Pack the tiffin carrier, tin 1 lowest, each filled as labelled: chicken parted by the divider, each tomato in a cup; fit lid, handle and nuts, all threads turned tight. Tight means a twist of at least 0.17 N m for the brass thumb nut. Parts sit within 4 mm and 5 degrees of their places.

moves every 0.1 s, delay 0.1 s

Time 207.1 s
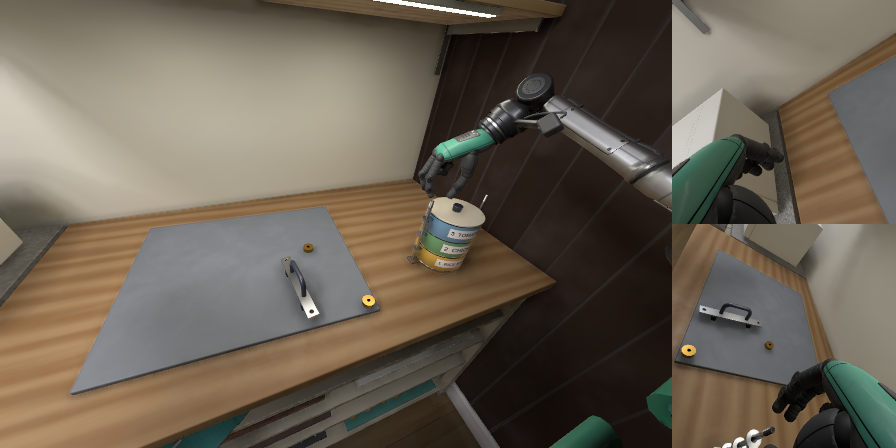C537 R561559365497600499401497511029t515524624i523568625m506568626r490541566l478539560e611536291 L393538278501600499553499415096t515512623i521394624m504394625r487393622l472396602e380533188

R433499475500486500500
R432500474500486500500
R433503475501487500500
R434508475501486500500
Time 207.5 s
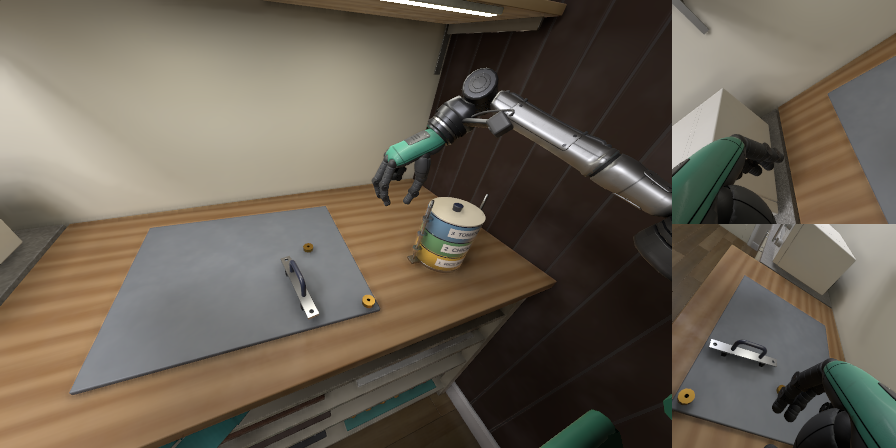C537 R534559355498600500400498491029t515525624i523568625m506568626r490541566l478539560e606535296 L393538278501600499553499415096t515512623i521394624m504394625r487393622l472396602e380533188

R436517476500486500500e473502522
R438525477500486500500e472504521
R443535478500486500500e472508519
R448542480501487500500
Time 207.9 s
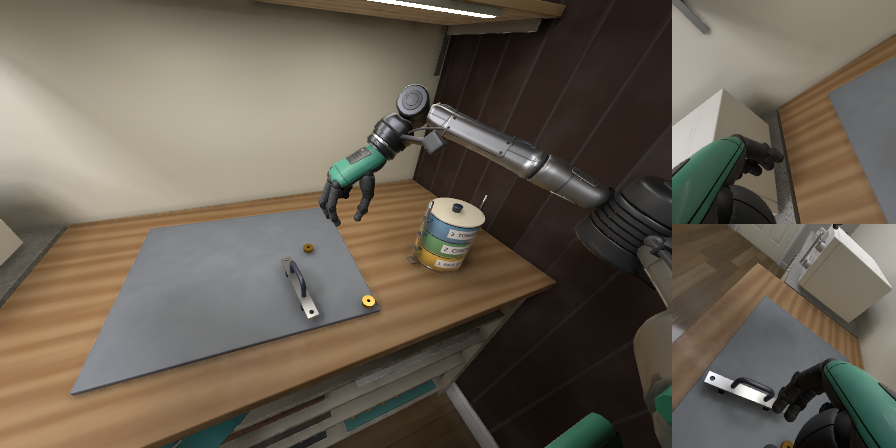C537 R508567346499600500404499472029t515525624i523568625m506568626r490541566l478539560e595537305 L392538278501600499553499415096t515512623i521394624m504394625r487393622l472396602e380532188

R454542483501488500500
R460537485501489500500
R470529488500492500500
R480519492500495501500
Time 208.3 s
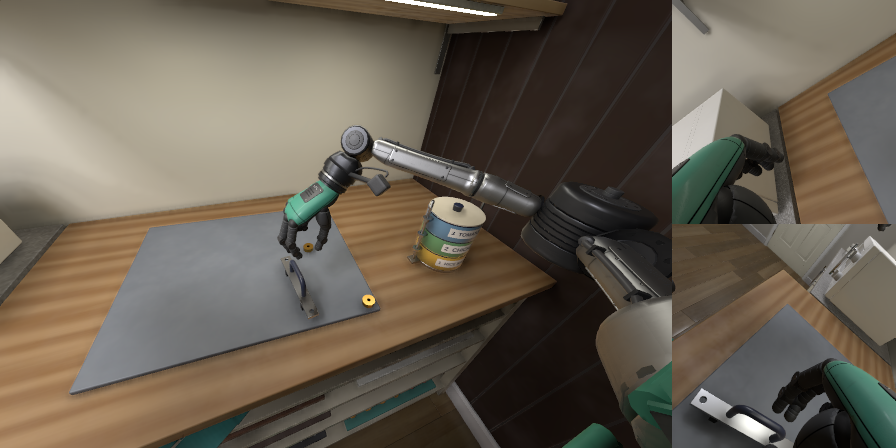C537 R489584339500600500410500456029t515525624i523568625m506568626r490541566l478539560e581543312 L393538278501600499553499415096t515512623i521394624m504394625r487393622l472396602e380533188

R490509496
R497503499
R500500500500500500500
hold
hold
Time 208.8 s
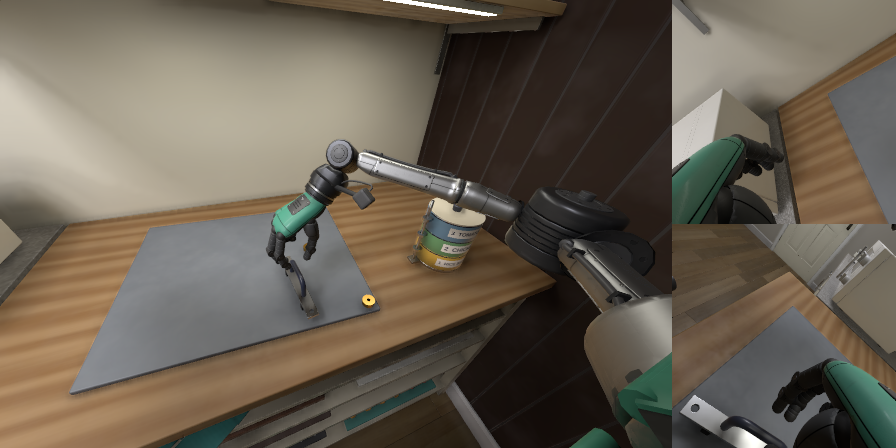C537 R486587338500600500411500454029t515525624i523568625m506568626r490541566l478539560e579545313 L393538278501600499553499415096t515512623i521394624m504394625r487393622l472396602e380533188

R500505500
R500511501
R500516501e499502500
R500516501501499500500
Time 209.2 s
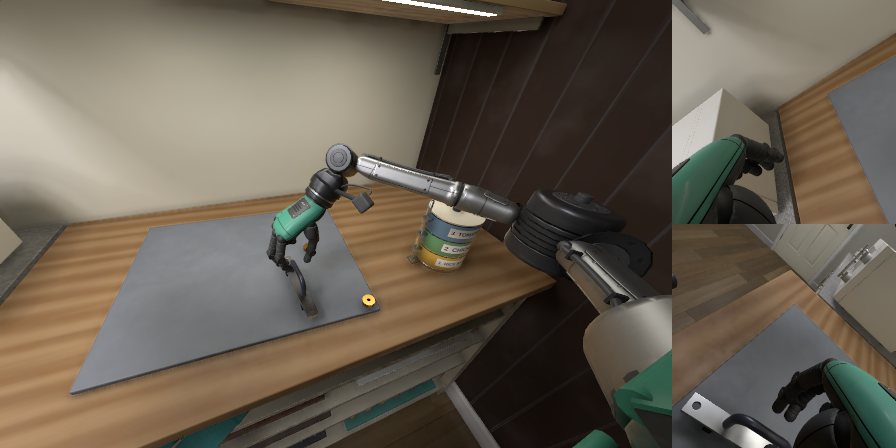C537 R486590338500600500411500454029t515525624i523568625m506568626r490541566l478539560e579546313 L393538278501600499553499415096t515512623i521394624m504394625r487393622l472396602e380533188

R500513500
R500510499
hold
R500502500
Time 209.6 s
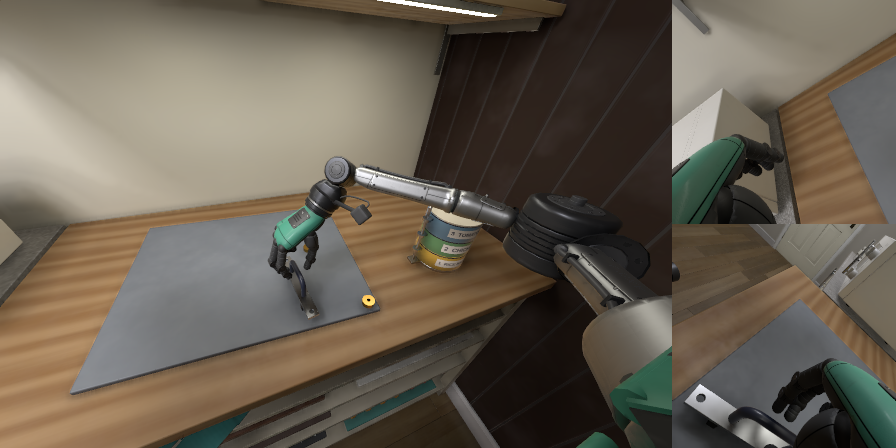C537 R486595338500600501411500454029t515525624i523568625m506568626r490541566l478539560e579547313 L393538278501600499553499415096t515512623i521394624m504394625r487393622l472396602e380533188

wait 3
Rt500505500i500495500m501495500
hold
Rt500505500i500495500m500495500
Rt500505500i500495500m500494500
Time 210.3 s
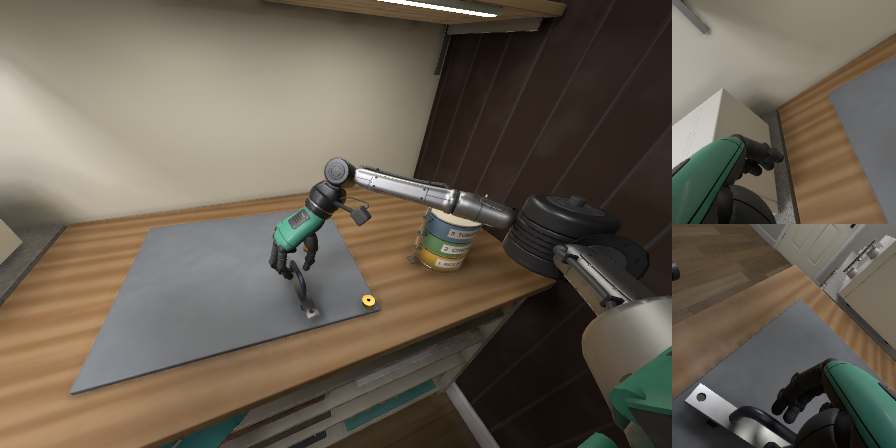C537 R486595338500600501411500453022t515528624i523565626m507565626r490541566l478539560e579547313 L393538278501600499553499415096t515512623i521394624m504394625r487393622l472396602e380533188

Rt500504500i500495500m500494500
Rt500505500i500494500m500494500
Rt500505500i500494500m500494500
Rt500505500i500494500m500494500
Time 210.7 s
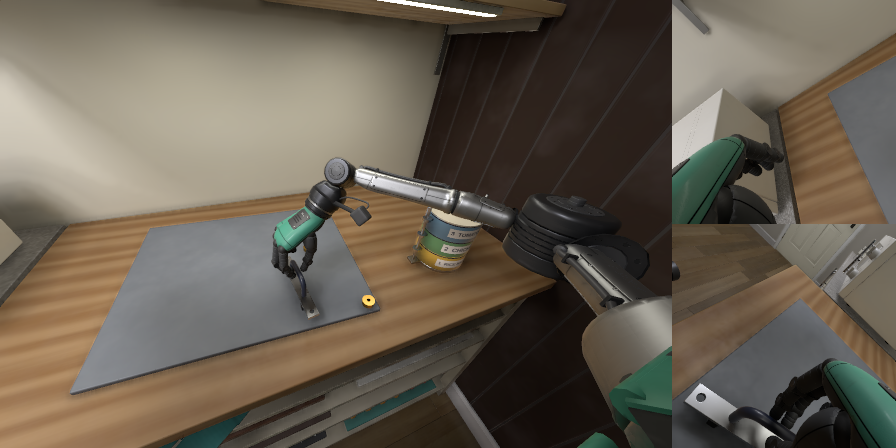C537 R486595338500600501411500453011t515533625i523559626m506559626r490541566l478539560e579547313 L393538278501600499553499415096t515512623i521394624m504394625r487393622l472396602e380533188

Rt500502499i500498499m500498499
Rt500507498i500497499m500497498r500500499l501500499
Rt501512496i499496498m499496497r500500497l501500497
hold
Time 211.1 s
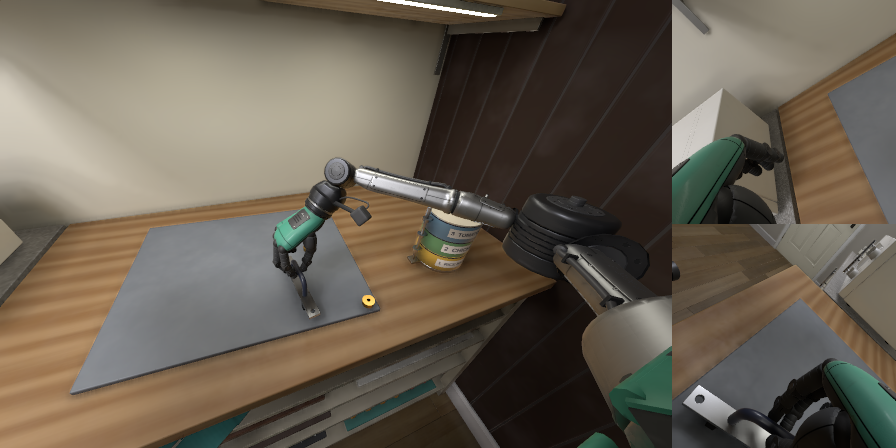C537 R486595338500600501411500453008t515534625i524557626m507556626r490541566l479539559e579547313 L393538278501600499553499415096t515512623i521394624m504394625r487393622l472396602e380533188

Rt501512496i499494498m499494497r500500497
Rr500500497l501501497
Rt501511497
Rr500500497
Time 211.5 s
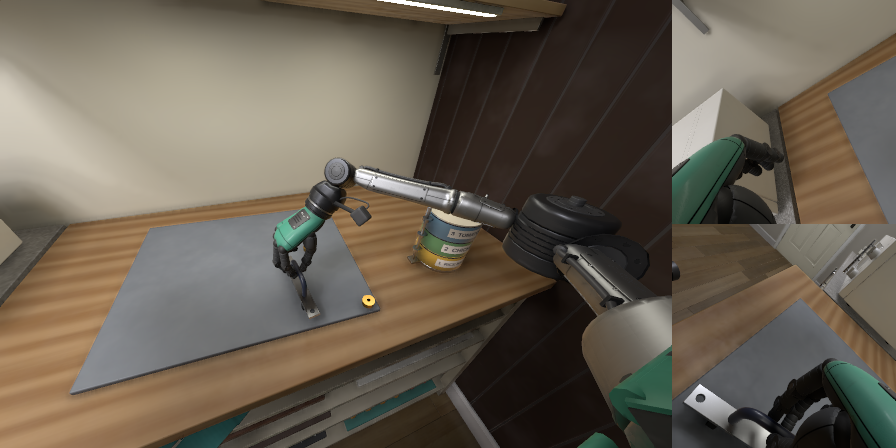C537 R486595338500600501411500454007t515535624i524556626m506556626r490540561l479540555e579547313 L393538278501600499553499415096t515512623i521394624m504394625r487393622l472396602e380533188

Rr500500497l500500498
R500498499
R500491499r500501497l500500498
R500483500
R500477500
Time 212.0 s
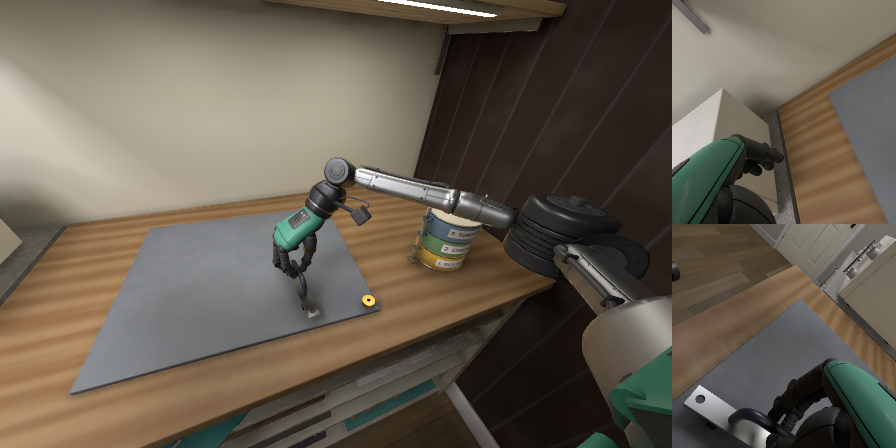C537 R486593338500600501411500453007t515535625i524556626m506556626r490541558l479540553e579546313 L393538278501600499553499415096t515512623i521394624m504394625r487393622l472396602e380533188

R501478500r499501499l500501499
R500485499
hold
R500499500r500501499l500501499
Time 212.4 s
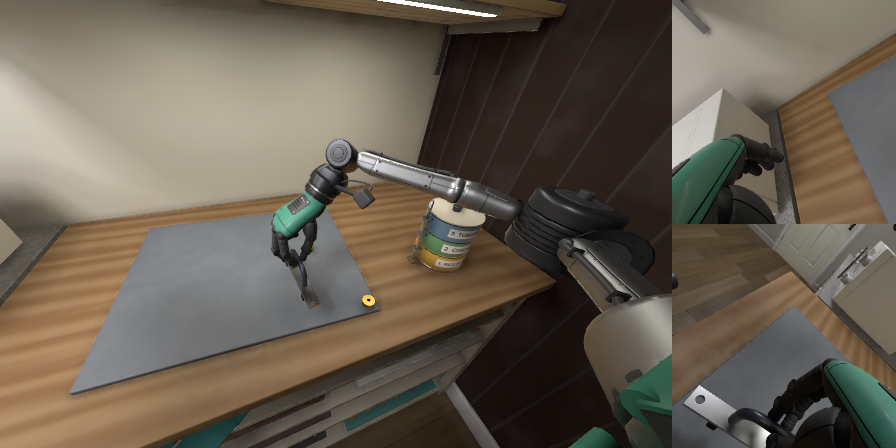C537 R486586338500600501411500454007t515535625i524556626m506556626r490542557l479541552e579544313 L393538278501600499553499415096t515512623i521394624m504394625r487393622l472396602e380533188

hold
hold
R505491501500504500500
R511482504500509500500
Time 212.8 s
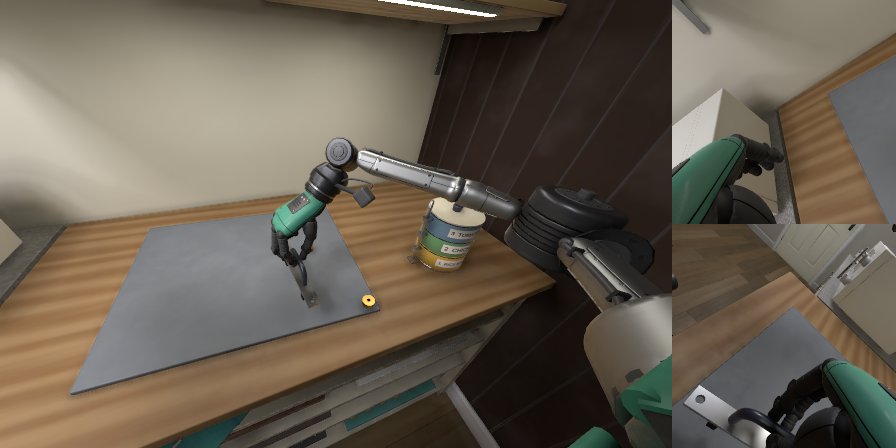C537 R486586338500600501411500454007t515535625i524556626m506556626r490542556l478541551e579544313 L393538278501600499553499415096t515512623i521394624m504394625r487393622l472396602e380533188

R519471507500514500500
R524465508499518500500e524484490
R527460509499520500500e527482487
R527459510500521500500
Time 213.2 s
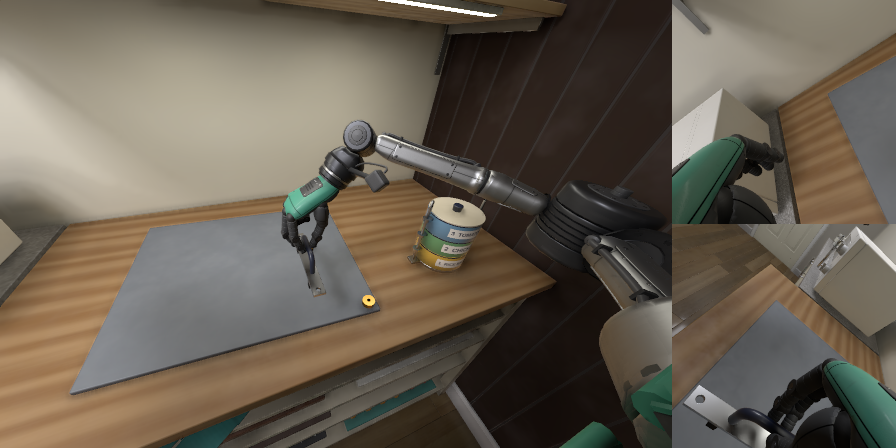C537 R494574341500600500404500473007t515535625i524556626m506556626r490542556l478541551e589538309 L393538278501600499553499415096t515512623i521394624m504394625r487393622l472396602e380533188

R527459510500520499500
R527459510500520499500
R528462511499520500500
R530465511499521500500
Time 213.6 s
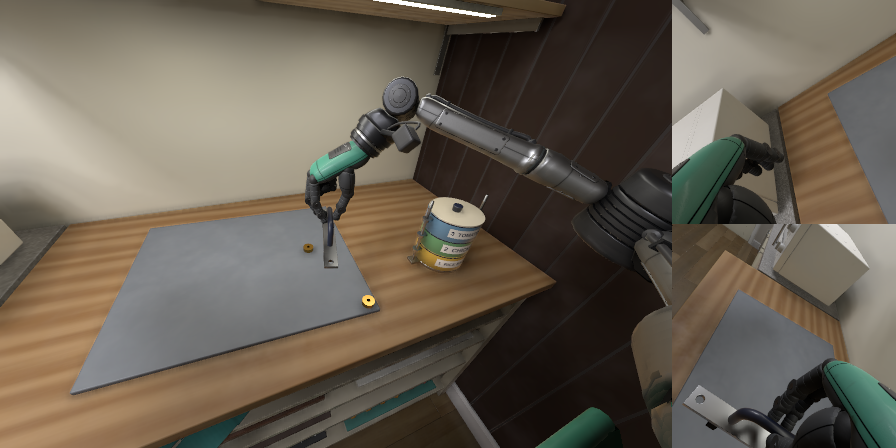C537 R505558345500600500400500501007t515535625i524556626m506556626r490542556l478541551e597533304 L392538278501600499553499415096t515512623i521394624m504394625r487393622l472396602e380533188

R533470512500521500500
R535475513500521499500
R537481514500520499500
R539485515500520499500i498493497m500495498
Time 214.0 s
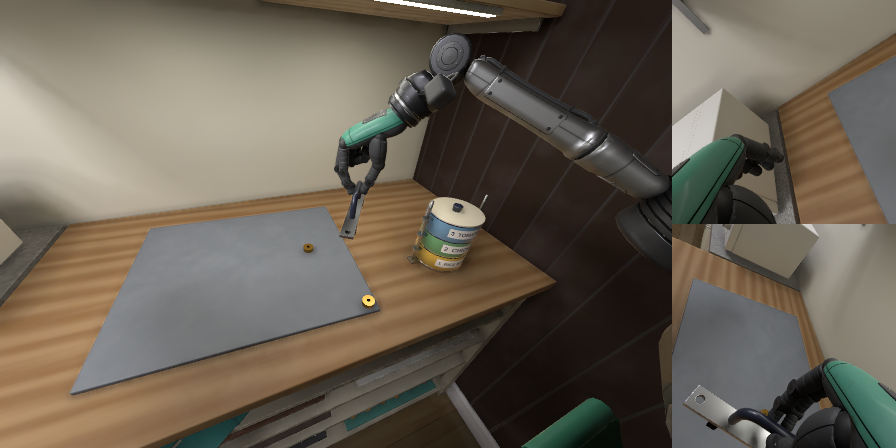C537 R516548349500600500403500526007t515535625i524556626m506556626r490542556l478541551e602532300 L392538278501600499553499415096t515512623i521394624m504394625r487393622l472396602e380533188

R541490516500520500500
R544494516500521500500
R546498517500521499500
R546500517500521499500
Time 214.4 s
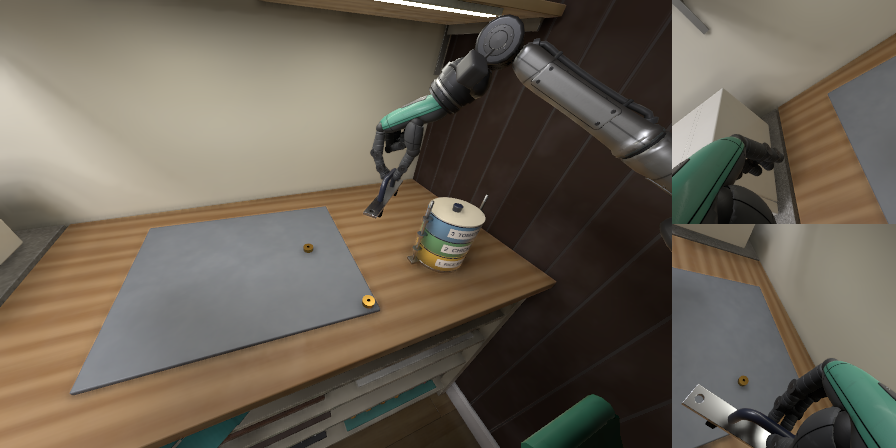C537 R533544355500600499414500552007t515534625i523556625m506556626r490543556l478541551e609532293 L392538278501600499553499415096t515512623i521394624m504394625r487393622l472396602e380533188

R546501518499520499500
R546500518499520500500
R546500518500520500500
R546500517500521499500
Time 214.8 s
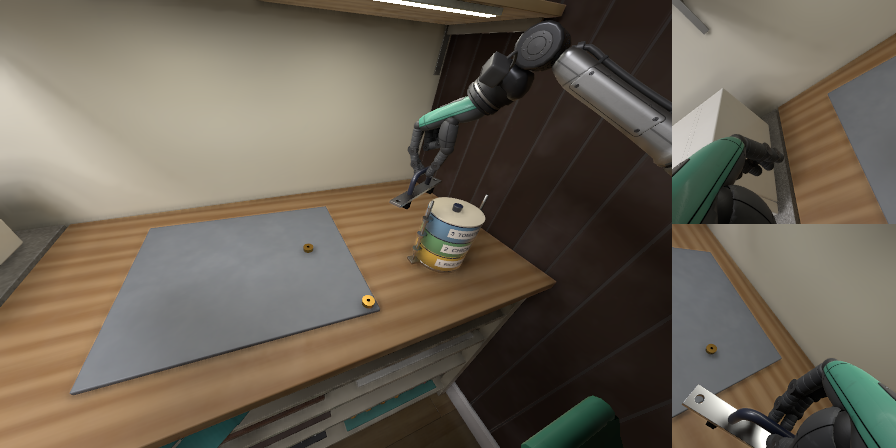C537 R551544362500600498433501574007t515534625i523556625m506556626r490542556l478541551e614533287 L392538278501600499553499415096t515512623i521394624m504394625r487393622l472396602e380533188

R546501517500521499500
R546501517500520499500
R544502516500520499500
R538505514500518499500
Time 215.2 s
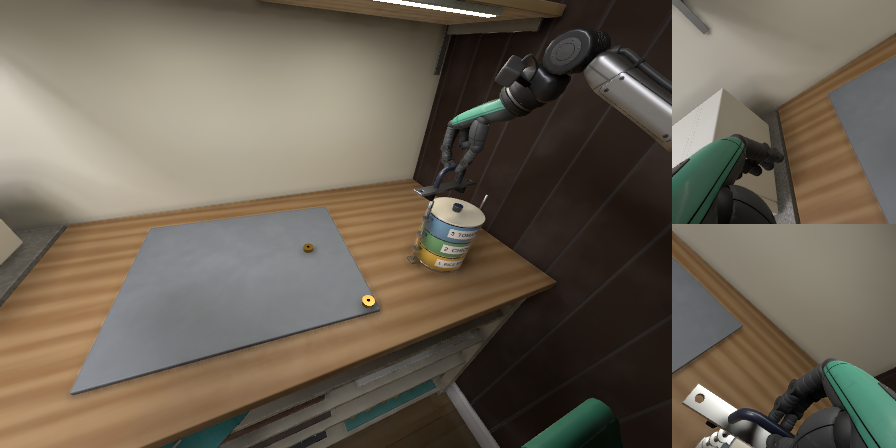C537 R570545369500600498456502590007t515534625i523556625m506556626r490542556l478541551e616533283 L392538278501600499553499415096t515512623i521394624m504394625r487393622l472396602e380533188

R526511510500512500500
R514516505
R504512502501501499500
R501505500
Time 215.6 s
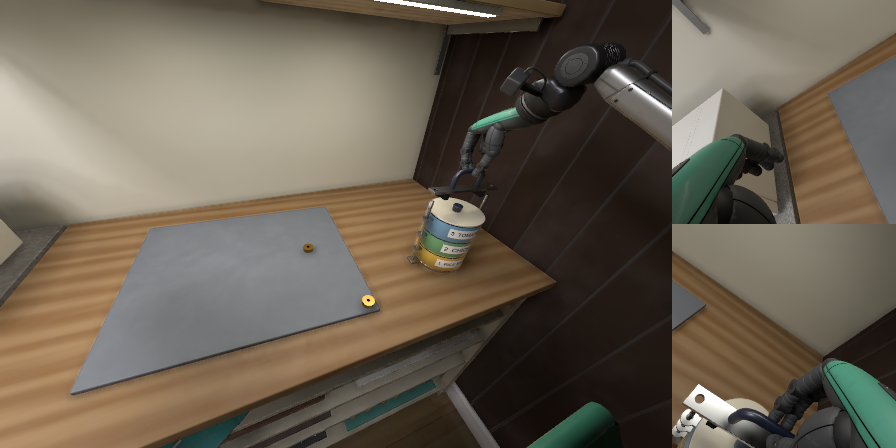C537 R582550373499600497473502596007t515534625i523556625m506556626r490543556l478541551e618534280 L392538278501600499553499415096t515512623i521394624m504394625r487393622l472396602e380533188

Rt502512496i499494498
hold
hold
R498502500499501498500
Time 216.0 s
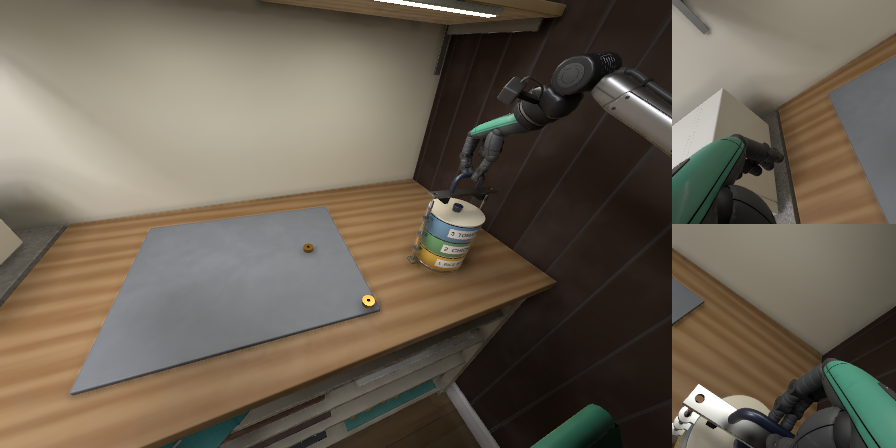C537 R582550374500600498473502596007t515535624i524556625m506556626r490543556l478541551e618534280 L392538278501600499553499415096t515512623i521394624m504394625r487393622l472396602e380533188

R498505499499501497500
R498507499499501497500
R500507499
R499507500
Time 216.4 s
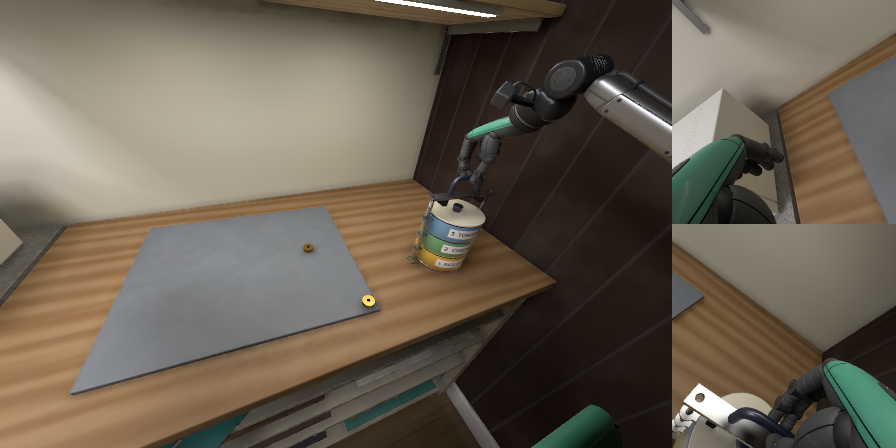C537 R582553373504600497474504597007t515535624i524556625m506556626r490542556l478541551e618535280 L393538278501600499553499415096t515512623i521394624m504394625r487393622l472396602e380533188

R500507500
R500507500
R500508500
R501509500
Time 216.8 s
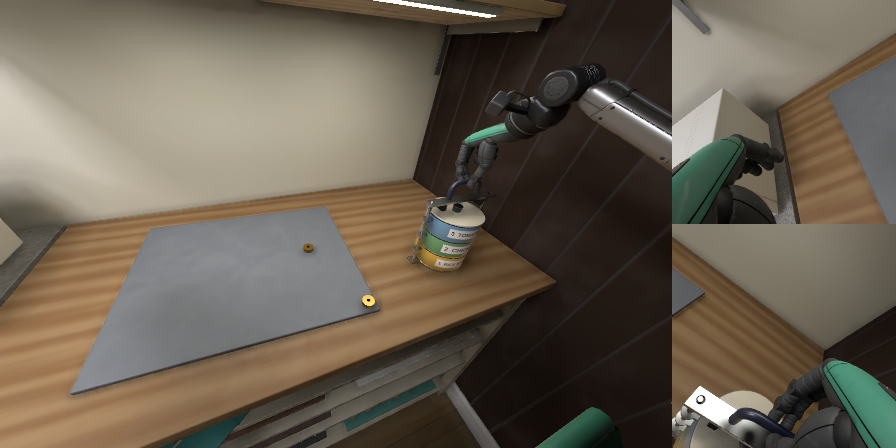C537 R581555374504600497474504597006t516535624i524556625m506556625r490542556l478541551e619535280 L393538278501600499553499415096t515512623i521394624m504394625r487393622l472396602e380533188

R502509500
R503508500
hold
hold
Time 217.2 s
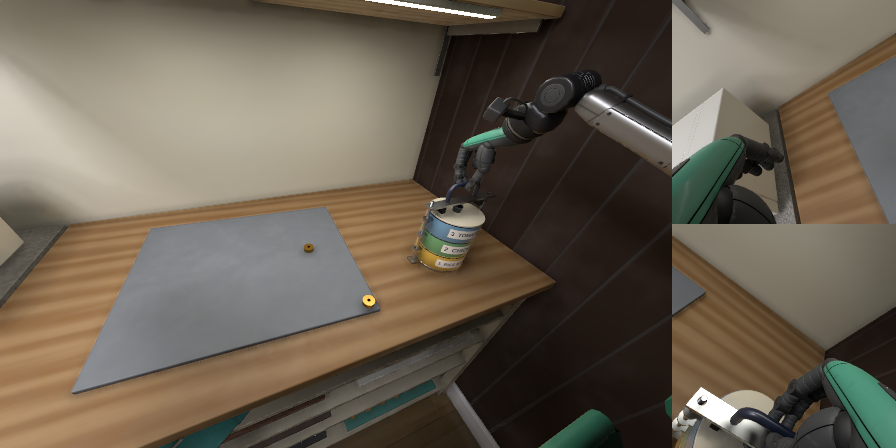C537 R581556374503600498474503597006t516535624i524556625m506556625r490543556l478541551e619535279 L393538278501600499553499415096t515512623i521394624m504394625r487393622l472396602e380533189

hold
R502501501
R502496501
R502491501
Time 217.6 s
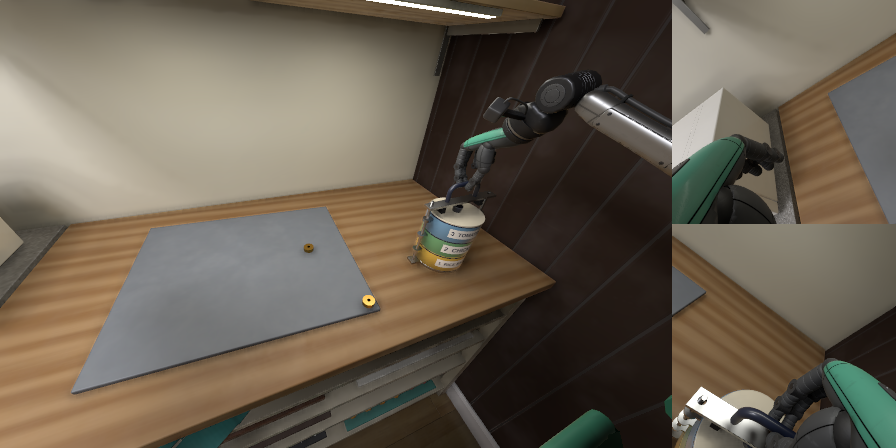C537 R581556373504600497474503597006t516535624i524556625m506556625r490542556l478541551e619535279 L393538278501600499553499415096t515512623i521394624m504394625r487393622l472396602e380533189

R502487501
R501484500
R500486499
R500491499
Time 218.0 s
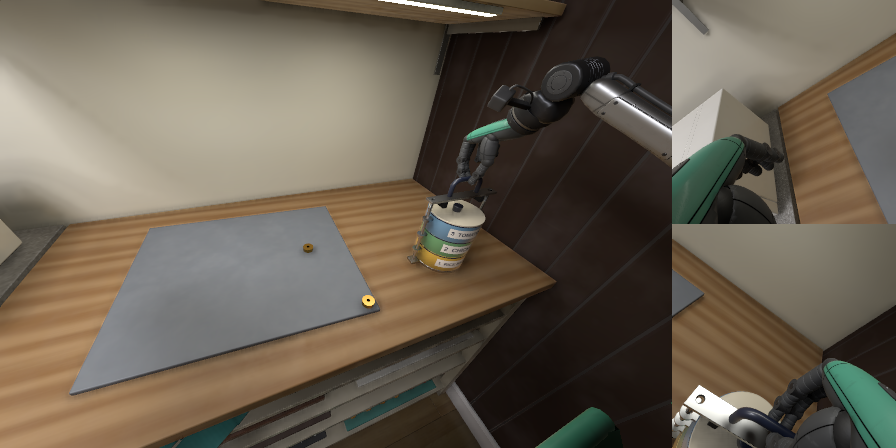C537 R581551373503600497474504597006t516535624i524557626m506556626r490543556l478541551e618534281 L393538278501600499553499415096t515512623i521394624m504394625r487393622l472396602e380533188

R500496500
hold
hold
hold
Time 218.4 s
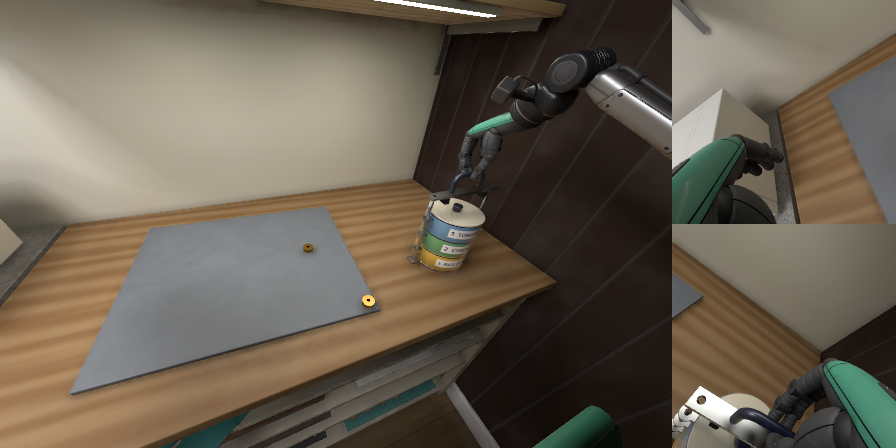C537 R581550373504600497474504597006t516535624i524556626m506556626r490543556l478541551e617534281 L393538278501600499553499415096t515512623i521394624m504394625r487393622l472396602e380533188

R501502499499500503500
R502505499499500505500
R503508500499500505500
R502508500499499503500
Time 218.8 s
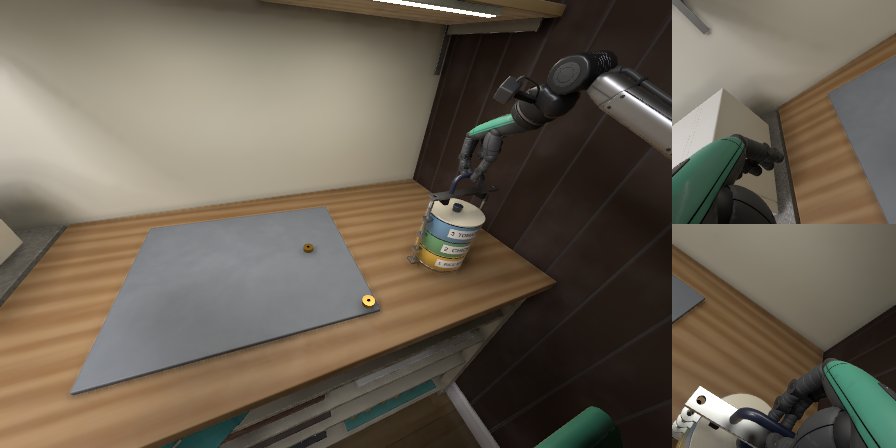C537 R582551373500600496474504597006t516535624i524556626m506556626r490543556l478541551e618534280 L393538278501600499553499415096t515512623i521394624m504394625r487393622l472396602e380533188

R500508500
R499508499
R499508499
R500508499
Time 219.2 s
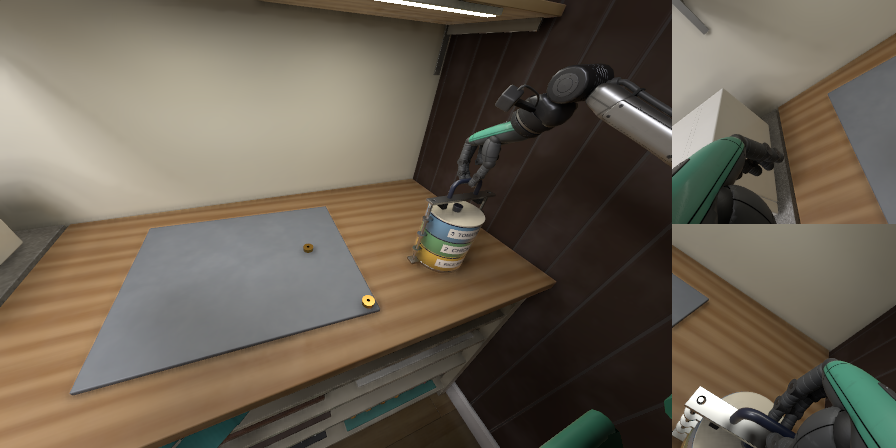C537 R582555373498600495473504596006t516535624i524557626m506556626r490543556l478541551e619535279 L392538278501600499553499415096t515512623i521394624m504394625r487393622l472396602e380533188

R501508500
R501507500
R500504500
Rt500511497m500494497
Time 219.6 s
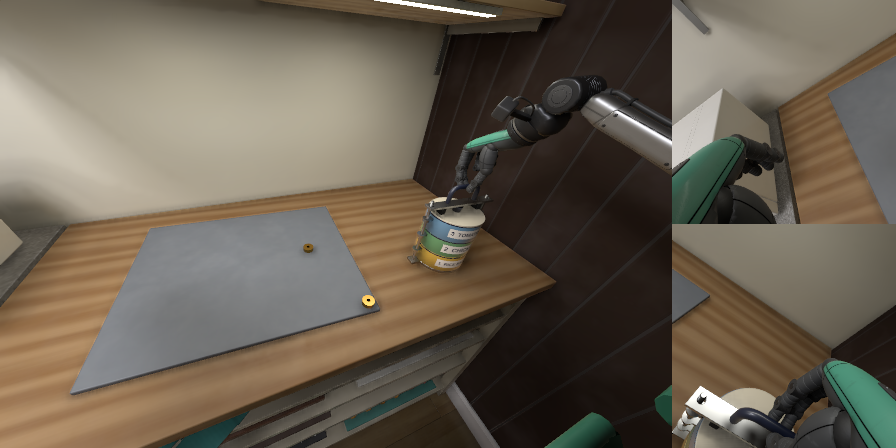C537 R582558373498600495473504596006t516535624i524556626m506556626r490543556l478541551e619535278 L392538278501600499553499415096t515512623i521394624m504394625r487393622l472396602e380533188

hold
hold
Rt500505499i499496499m499497499
R500500500t500500499i500501500m499500500
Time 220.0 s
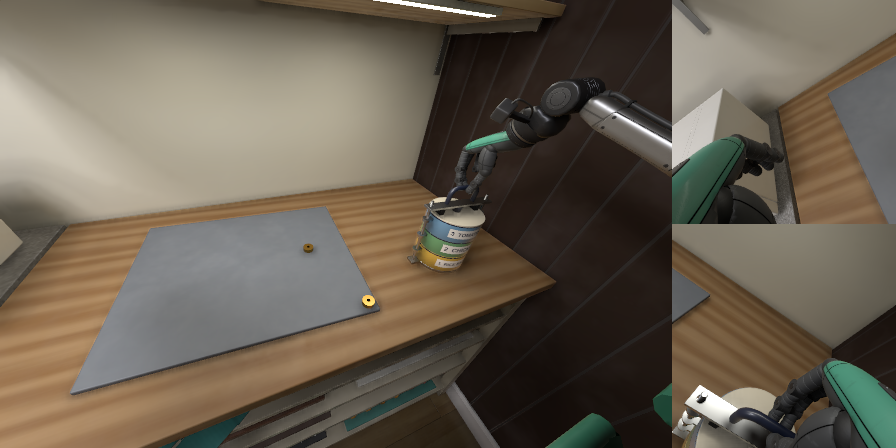C537 R582558373498600495473504596006t515535624i524556625m507556626r490543556l478541551e619535278 L393538278501600499553499415096t515512623i521394624m504394625r487393622l472396602e380533188

Rt500499500m500501500
Rt500499500i500502500m500502500
Rt500498500i500502500m500502500
Rt500498500i500503500m500503500
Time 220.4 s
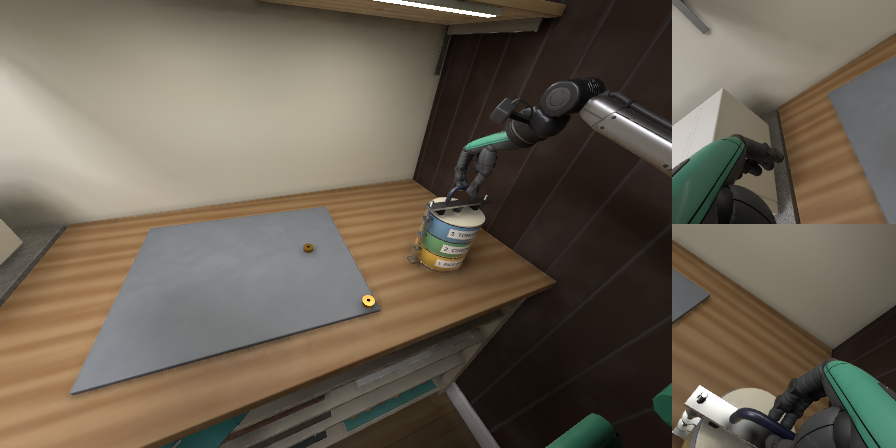C537 R582558373498600495473504596010t515533624i524558626m506558626r490543556l478541551e619535278 L393538278501600499553499415096t515512623i521394624m504394625r487393622l472396602e380533188

Rt500492500i500509500m500510500r500500503l500499503
Rt500494500m500509499r500499504
Rm500506499r500497504l501498506
Rr500498505l500499504
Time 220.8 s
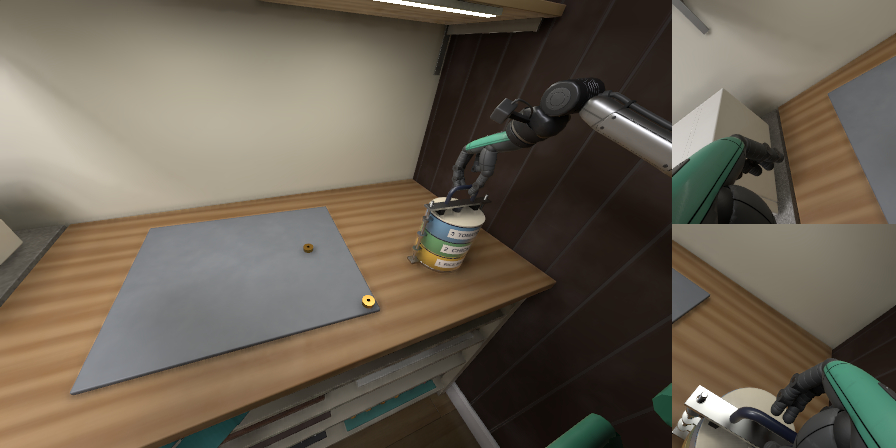C537 R582558373498600495473504596026t515526624i524567626m506567625r490541560l478540554e619535278 L393538278501600499553499415096t515512623i521394624m504394625r487393622l472396602e380533188

Rr500500504l500500502
Rr500500504l500500502
Rr500500502
Rr500500502
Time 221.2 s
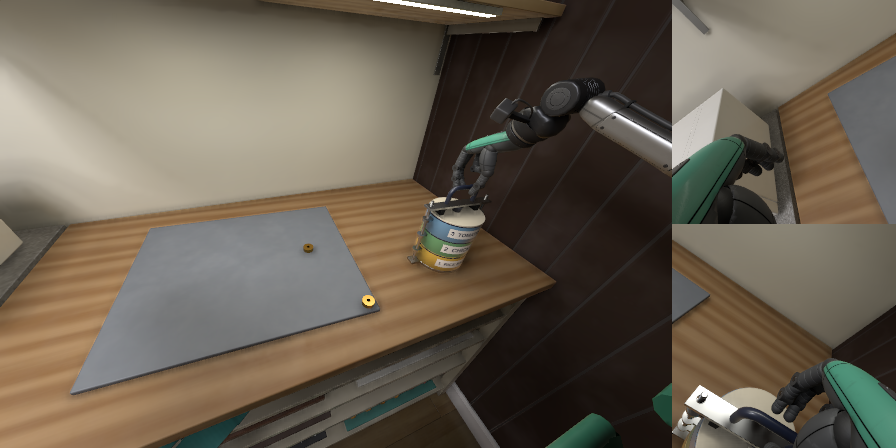C537 R582558373498600495473504596026t515526624i524567626m506567625r490540564l478540557e619535278 L392538278501600499553499415096t515512623i521394624m504394625r487393622l472396602e380533188

Rl501500502
hold
Rr500500501
R500498500
R498489500
R494481500
R477485499501498500500
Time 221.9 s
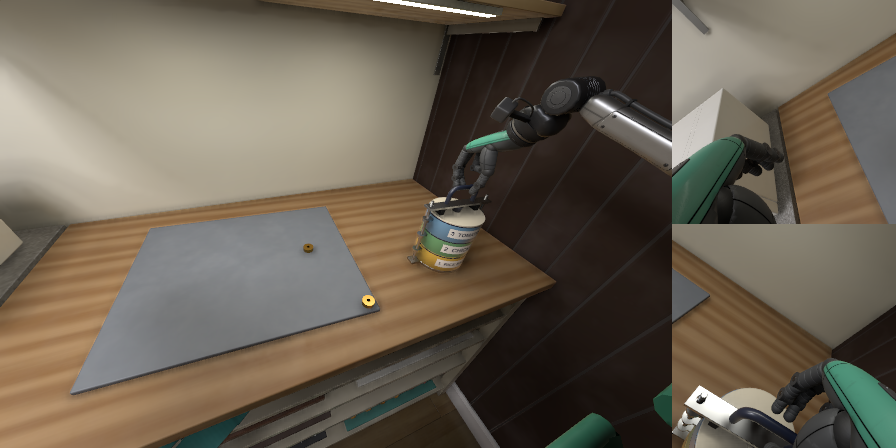C537 R582557373498600495473504596026t515526624i524567626m506567625r490540566l479539559e619535279 L392538278501600499553499415096t515512623i521394624m504394625r487393622l472396602e380533188

R458497498501496500500
R443512498501494500500
R437521498501494500500
R435527498501494500500
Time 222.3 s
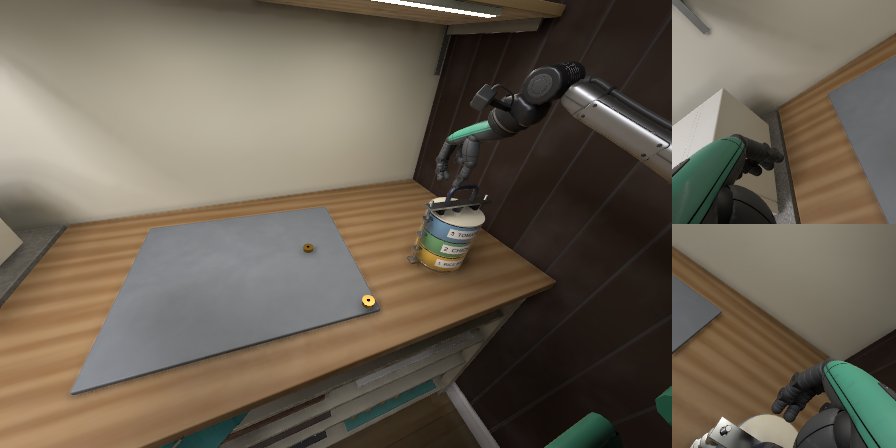C537 R568555373498600496469503595026t515526624i524567626m506567625r490540566l479539560e616535284 L392538278501600499553499415096t515512623i521394624m504394625r487393622l472396602e380533188

R435527497501494500500e483504523
R435527498501494500500e480503525
R434526498501494500500e476503527
R434527498501493500500
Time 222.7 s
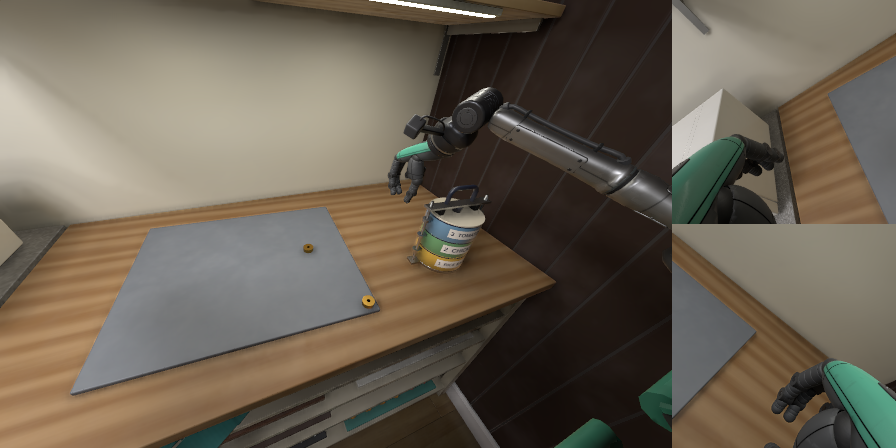C537 R538567373499600497460502592026t515526624i524567626m506568625r490540566l479539560e607537295 L392538278501600499553499415096t515512623i521394624m504394625r487393622l472396602e380533188

R434527497502493500500
R435528497502494500500
R436528497502494500500
R437527498501494500500e459509524
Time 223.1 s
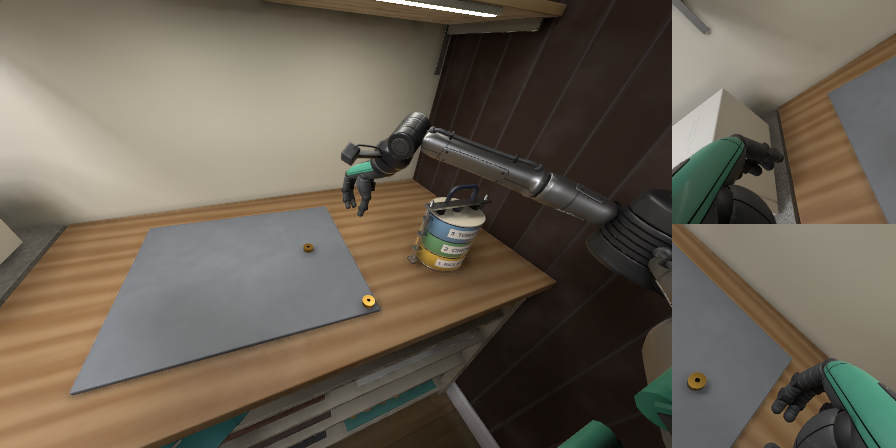C537 R515577372500600499453501588026t515526624i524567626m506568625r490540566l479539560e597540304 L393538278501600499553499415096t515512623i521394624m504394625r487393622l472396602e380533188

R441530498501494500500e459509521
R455536499501496500500
R473542499
R489537500501499501500
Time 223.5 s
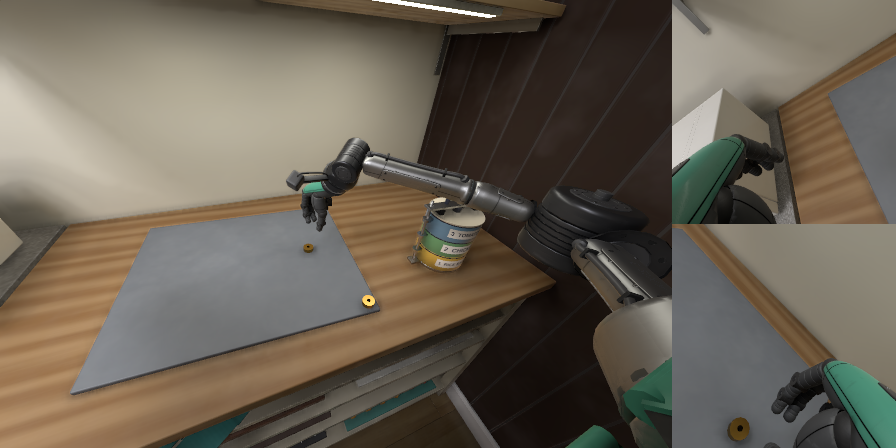C537 R491591371500600500446500584026t515526624i524567626m506568625r490540566l479539560e580546313 L393538278501600499553499415096t515512623i521394624m504394625r487393622l472396602e380533188

R498527500
R501514500
hold
hold
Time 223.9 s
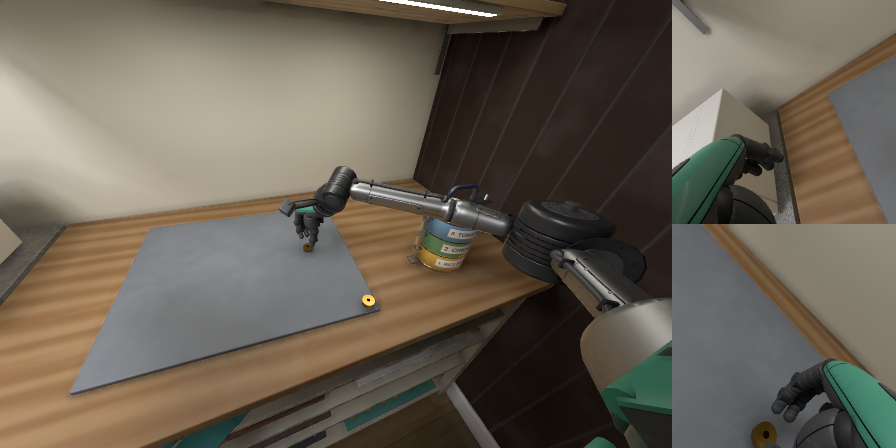C537 R489601371500600500446500584026t515526624i524567626m506568625r490540566l479539560e579549312 L393538278501600499553499415096t515512623i521394624m504394625r487393622l472396602e380533188

hold
hold
R500505500t500495500i500505500m500505500
R500510500
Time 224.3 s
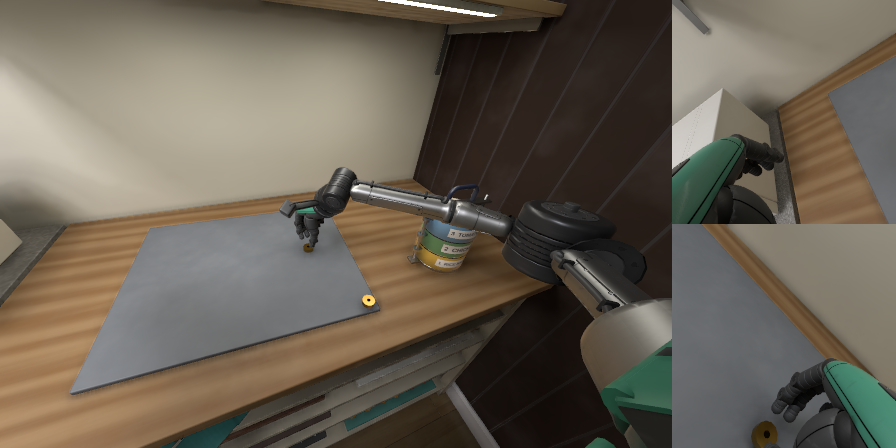C537 R489601371499600501446499584028t515525624i524568626m506568625r490540566l479539560e579549312 L393538278501600499553499415096t515512623i521394624m504394625r487393622l472396602e380533188

R500514500500500499500
R501513501t500498500m500502500
R500511500
R500508500
